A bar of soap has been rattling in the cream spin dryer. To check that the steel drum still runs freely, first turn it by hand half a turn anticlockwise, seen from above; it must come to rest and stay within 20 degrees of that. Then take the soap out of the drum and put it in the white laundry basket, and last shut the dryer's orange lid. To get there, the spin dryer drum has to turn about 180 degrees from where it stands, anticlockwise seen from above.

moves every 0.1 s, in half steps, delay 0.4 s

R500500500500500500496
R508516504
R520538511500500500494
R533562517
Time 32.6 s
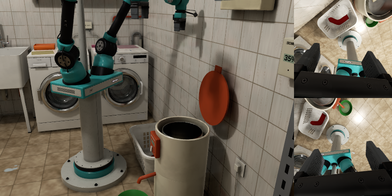C520 R490515585500600500454500411094 L555538692499600500455500411094

R541578522500500500494
R545588524
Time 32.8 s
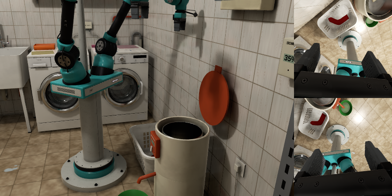C520 R491516586500600500454500411090 L555538692500600500455500411094

R547592526500498500494
R547594526
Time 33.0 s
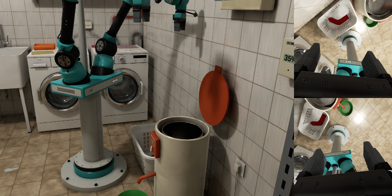C520 R494523588500600500454500411084 L555538692500600500455500411094

R547590526500500498494
R547592526500500498500
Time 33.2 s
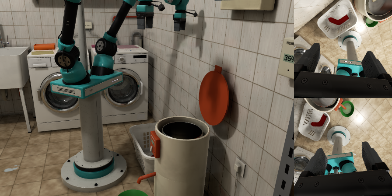C520 R499532590499600500454499411078 L555538692500600500455500411094

R547592526500498500494
R549594526
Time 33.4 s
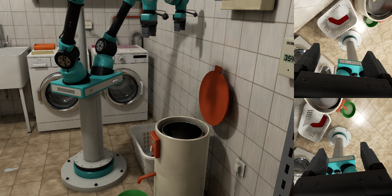C520 R504543593499600500455499411072 L555538692500600500455500411094

R549592526500500498494
R547592526
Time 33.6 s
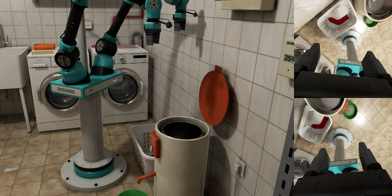C520 R510553596500600500455500411066 L555538692500600500455500411094

R547592526500500500494
R549592526500498500500
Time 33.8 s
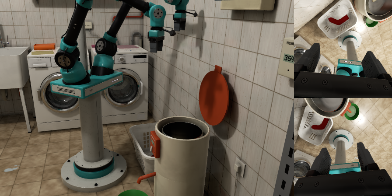C520 R515563599499600500456499410060 L555538692500600500455500411094

R549592526500498498494
R547592526
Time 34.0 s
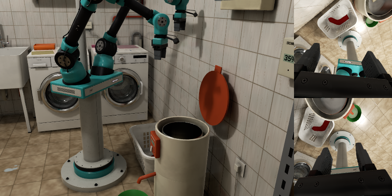C520 R519571601499600500456500410054 L555538692500600500455500411094

R547592526500500500494
R547592526
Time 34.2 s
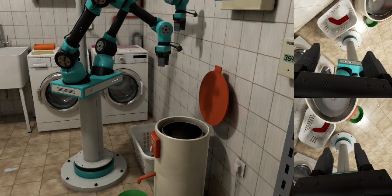C520 R526584605499600500456499410048 L555538692500600500455500411094

R547592526500498498494
R547592526
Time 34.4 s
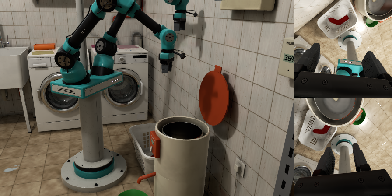C520 R531594608500600500456500410042 L555538692500600500455500411094

R547592526500500498494
R549592526
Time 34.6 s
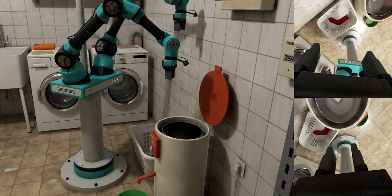C520 R535602610499600500456499410036 L555538692500600500455500411094

R549594526
R549592526500498500500
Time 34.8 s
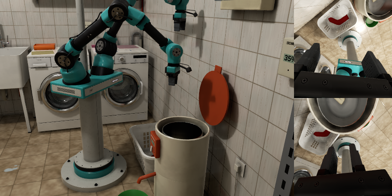C520 R541615614500600500457500410030 L555538692500600500455500411094

R549592526
R549592526
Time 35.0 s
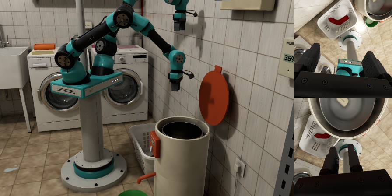C520 R545623616500600500457500410024 L555538692500600500455500411094

R547592526
R545588524
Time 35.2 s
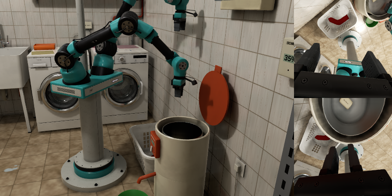C520 R552635620499600500457500409024 L555538692500600500455500411094

R543582524
R535566519500498498500
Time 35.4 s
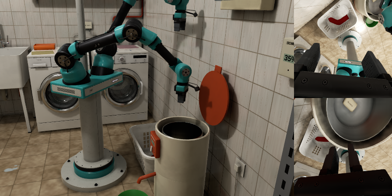C520 R558646623499600500458500409024 L555538692500600500455500411094

R527552515
R518530507
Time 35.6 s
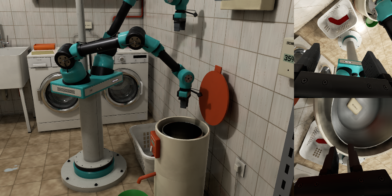C520 R562656626499600500458500409024 L555538692500600500455500411094

R508512502
R502500500
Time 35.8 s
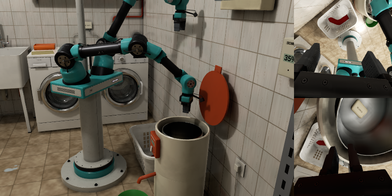C520 R566664628499600500458500409024 L555538692500600500455500411094

hold
hold
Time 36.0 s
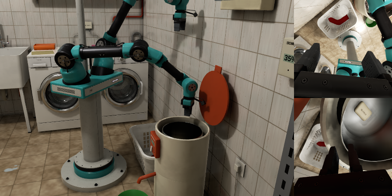C520 R568668629500600500459500409024 L555538692500600500455500411094

R500514500
R498538502
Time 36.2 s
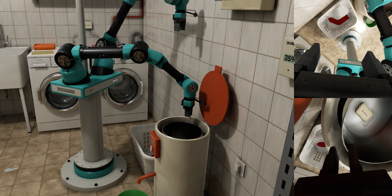C520 R569668629500600500459500409024 L555538692500600500455500411094

R498556502
R500558500
R500556500
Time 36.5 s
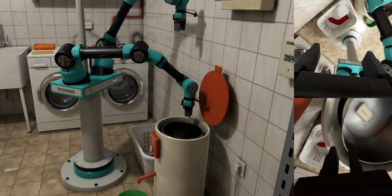C520 R569669629500600500459500409024 L555538692500600500455500411094

R500550502
R500536500
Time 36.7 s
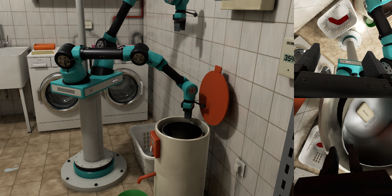C520 R568675629500600500459500409024 L555538692500600500455500411094

hold
hold
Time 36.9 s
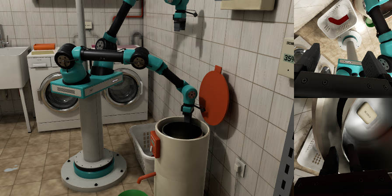C520 R568681629500600500459500409024 L555538692500600500455500411094

R502498500500502500494
hold
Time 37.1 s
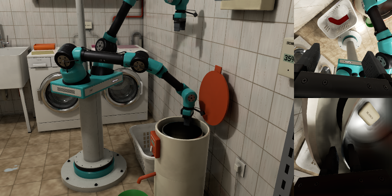C520 R568685629500600500459500409024 L555538692500600500455500411094

hold
R500500500500500500494
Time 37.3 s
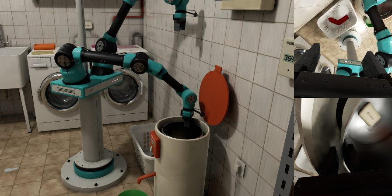C520 R568686629500600500459500409024 L555538692500600500455500411094

hold
R500500502500498500496
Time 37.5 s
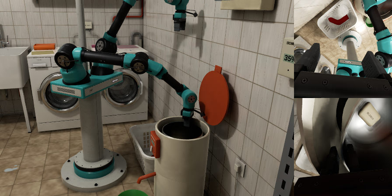C520 R569686629500600500458500409018 L555538692500600500455500411094

L500500500
R502500506500498500497
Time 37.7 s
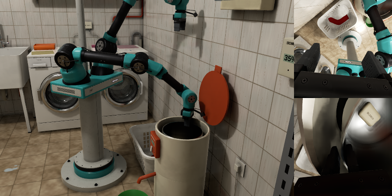C520 R568686629500600500458500409012 L555538692500600500455500411094

hold
R504500506500498498500
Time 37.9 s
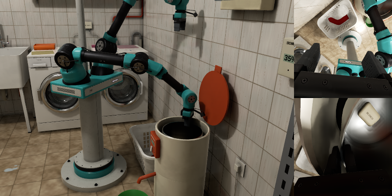C520 R568686628500600500458500409007 L555538692500600500454500411094

hold
R502500506500488498500
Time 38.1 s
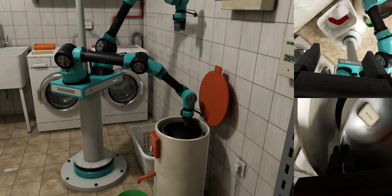C520 R568686628499600500457500410007 L555538692500600500455500411094

R494500510500480498504
R483500513500472498500
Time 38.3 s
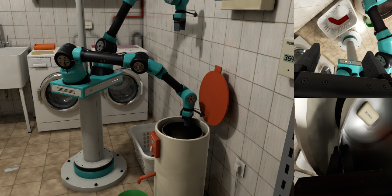C520 R568686629499600500456500410006 L555538692500600500455500411094

R475500515500466500500
R471500515502460500500
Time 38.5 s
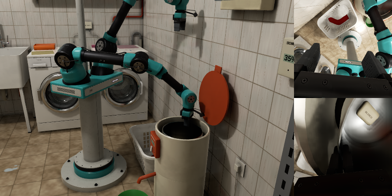C520 R567686629500600500457500410006 L555538692500600500455500411094

R467500515502458500500
R464500513500458500500
